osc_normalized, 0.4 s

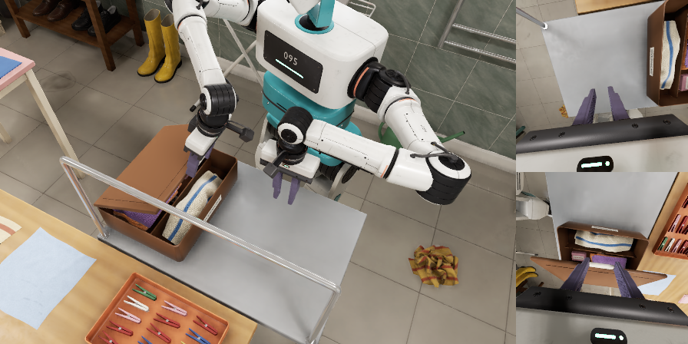R 471 -3 257, 9 -26 -96, 94 33 0, 60. L 361 206 222, 0 0 -100, 34 -94 0, 30. Base. Camera 829 547 1066, -44 -42 -79, -72 69 4

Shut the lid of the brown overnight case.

[-0.004, 0.008, -0.013, 0.000, 0.000, 0.000, 0.15, -0.007, 0.045, -0.001, 0.000, 0.000, 0.000, 0.54, 0.000, 0.000, 0.000]
